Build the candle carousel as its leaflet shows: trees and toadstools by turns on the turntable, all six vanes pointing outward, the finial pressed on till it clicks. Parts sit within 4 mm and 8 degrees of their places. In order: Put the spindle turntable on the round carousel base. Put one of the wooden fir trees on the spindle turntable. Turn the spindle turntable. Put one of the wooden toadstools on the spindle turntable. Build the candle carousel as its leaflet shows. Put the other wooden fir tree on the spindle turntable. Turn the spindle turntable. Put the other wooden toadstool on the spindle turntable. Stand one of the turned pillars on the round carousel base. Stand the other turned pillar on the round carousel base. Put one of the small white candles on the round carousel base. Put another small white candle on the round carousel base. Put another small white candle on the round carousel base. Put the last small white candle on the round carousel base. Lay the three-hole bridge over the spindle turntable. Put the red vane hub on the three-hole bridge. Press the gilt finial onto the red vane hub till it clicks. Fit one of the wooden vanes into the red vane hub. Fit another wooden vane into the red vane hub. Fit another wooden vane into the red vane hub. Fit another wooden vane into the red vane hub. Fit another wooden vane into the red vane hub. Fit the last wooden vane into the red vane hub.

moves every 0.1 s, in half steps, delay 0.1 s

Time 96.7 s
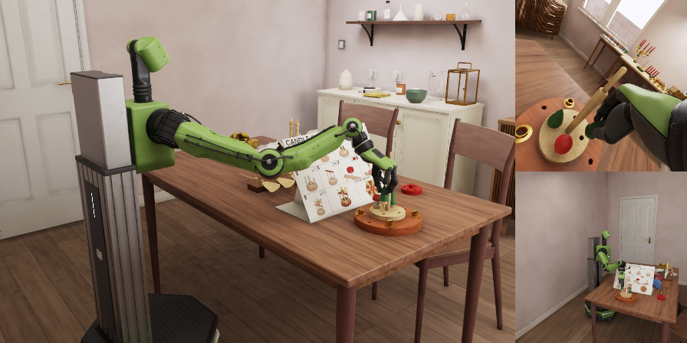C517 R601639628506600495579493439009t515533624i523556625m506558625r490543556e509617636

R500518502500502500500
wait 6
R500500500
hold
R500504500
R500506500
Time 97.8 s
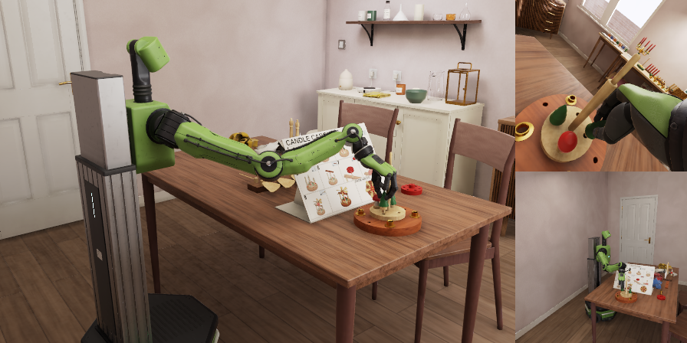C517 R601642628506600495578493438009t515533624i523556625m506558625r490543556e508618636

R500506502
R500506502
R500508500
R500510500
R500510500
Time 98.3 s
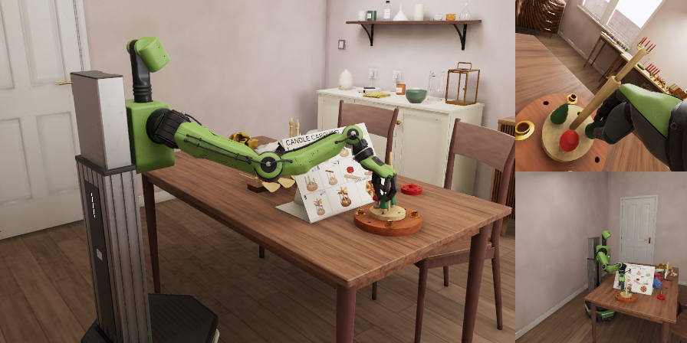C517 R601643628506600495578493438009t515533624i523556625m506558625r490543556e508619637

R500510500
R500510500
R500510500
hold
R498502500500502500500
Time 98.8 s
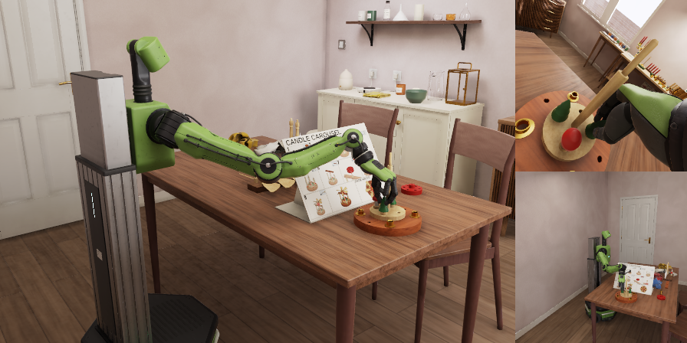C517 R601646628506600495578492438009t515533624i523556625m506558625r490543556e508620637

hold
R500502500
Rt501507499i499497499m500496498
Rt500502499i500499499m500499499
Rt500499500i500501500m500501500
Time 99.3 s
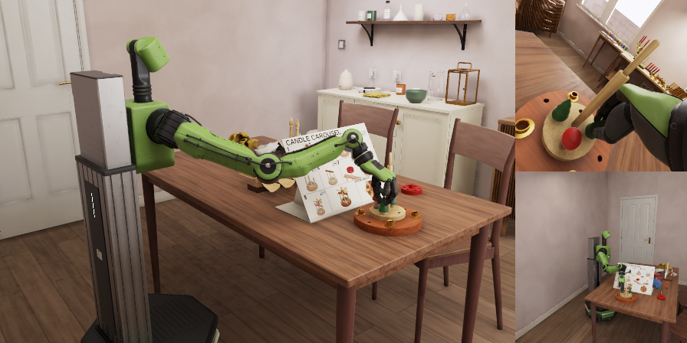C517 R601646628506600495578492437009t515533625i523556625m506559625r490543556e508620636

Rt500498500i500502500m500502500
R500502500500500500500t500496500i500503500m500503500
Rt500496500i500504500m500504500
Rt500494500i500509500m500506500r500498504
Rt500497500r500497506
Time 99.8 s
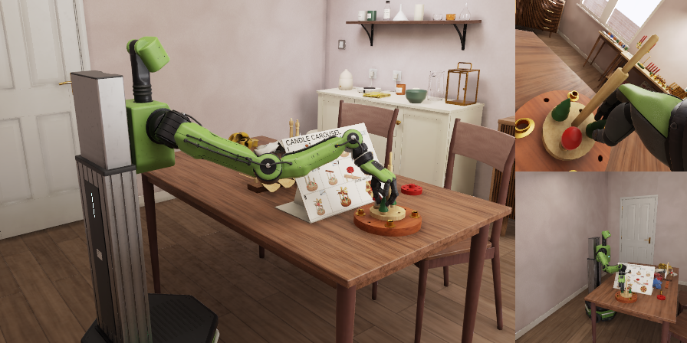C517 R601647628506600495578493437021t514527624i523563625m506564625r490542557e508620636

Rr500498507
Rt501500500r500500506
Rr500500504
R492498501500504500500m501501500
R484498504500508500500
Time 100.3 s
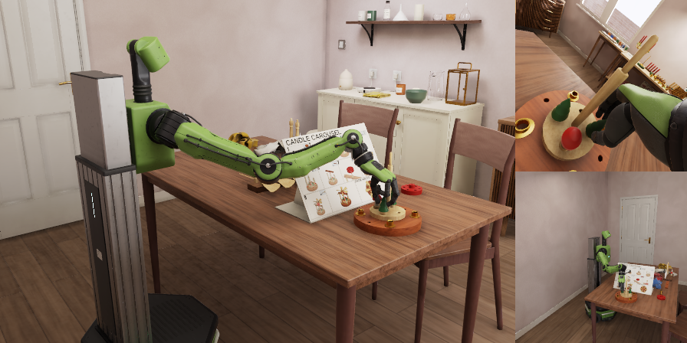C517 R601646628506600495577493437026t515526624i523568625m506567625r490540565e507620636

R477500507500510500500
R473500512500510500500
R472500518500508500500
R473500524
R477500527
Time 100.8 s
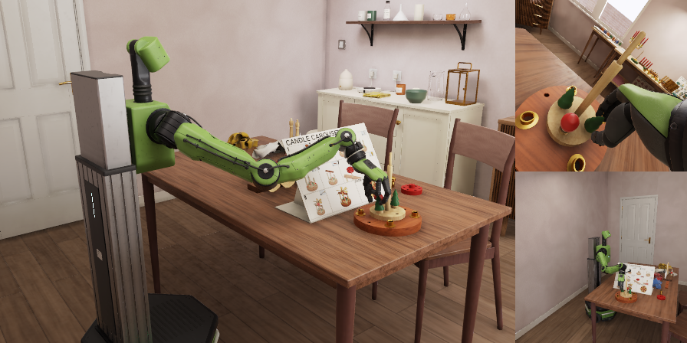C517 R595646631506600495572492431027t515526624i523568625m507568625r490540566e505624634

R482500531i501499500
R490500534500494502500
R496500533500490502500
R502500530500490500500i500499500
R505500526500490500500
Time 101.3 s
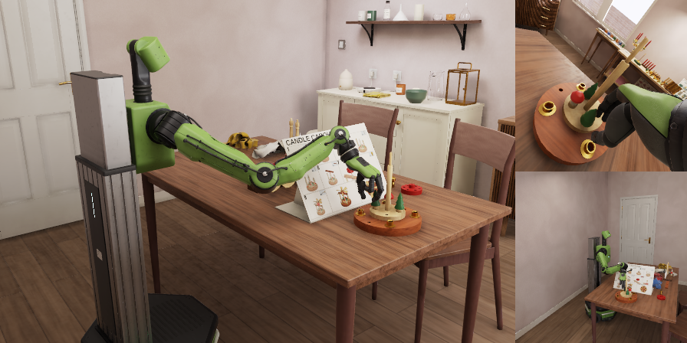C517 R591646639505600495575492435027t515526624i524568625m507568625r490540566e504628636

R504500518500492500500
R504500512500494500500
R503500508
hold
Ri499500500
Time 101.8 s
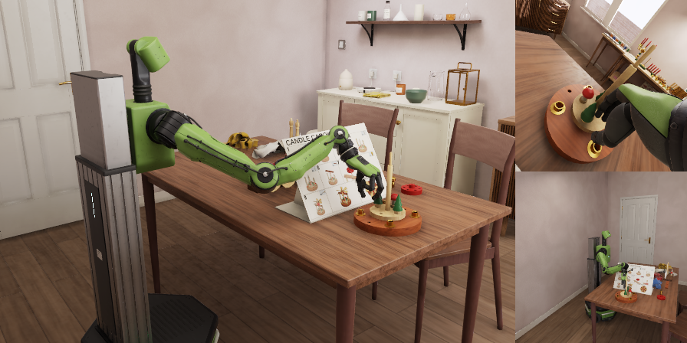C517 R592647643506600495579492439026t515526624i524567625m507568625r490540566e504628638

hold
R500498500t500496500i500505500m500504500
R494490499500502500500t500495500i500506500m500505500
R489480495500504500500
R491464495
